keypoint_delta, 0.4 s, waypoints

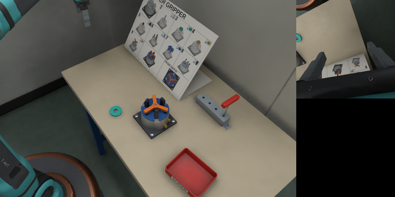R -244 569 840, 0 100 0, -44 0 90, 89. Camera 840, 0 79 62, 100 0 0

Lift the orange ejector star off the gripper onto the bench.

R594500374474499562528499438
